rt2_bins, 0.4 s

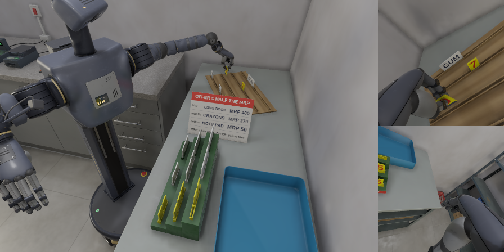R 369 -359 1155, 0 0 -100, 98 -17 0, 96, tips 15 -12 123, 21 106 124, 4 106 125, -13 107 122, -28 104 102. L 162 805 964, 1 2 -100, -61 -79 -2, 0, tips 15 -39 124, 23 -53 126, 6 -53 125, -10 -42 57, -22 -41 51. Base. Camera 884 -344 1641, -51 55 -66, 74 67 -1

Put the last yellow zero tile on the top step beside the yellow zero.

0 128 128 128 128 128 128 0 128 128 128 128 128 128 128 128 128 128 128 128 128 128 128 157 73 166 128 128 121 255 128 128 128 128 128 128 128 128 128 127 127 127 128 128 128 128 128 128
